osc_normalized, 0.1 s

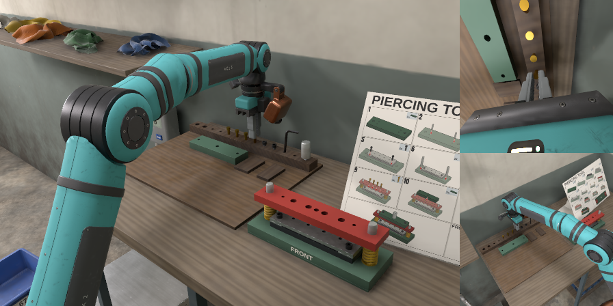R 938 -66 65, 0 1 -100, 97 -25 0, 10. Base. Camera -111 -486 572, 81 39 -45, 40 -91 -6

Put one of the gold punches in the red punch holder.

[0.000, 0.000, 0.062, 0.000, 0.000, 0.000, 1.00, 0.000, 0.000, 0.000]
